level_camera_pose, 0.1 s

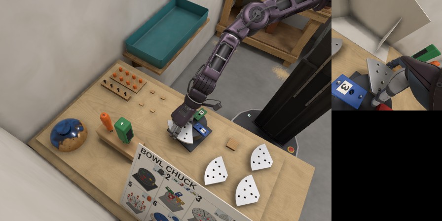R 75 740 362, 0 100 -1, -72 -1 -69, 81, tips 13 -10 103, 20 88 105, 5 89 105, -9 33 51, -19 33 47. Base. Camera 854, 1 86 51, 100 -2 0
R519685340500600499428499431081t500500500i500500500m500500500r500500500l500500500 B500500500

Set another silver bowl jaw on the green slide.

R519681340500600499428499430081t500499500i499500500r500500503
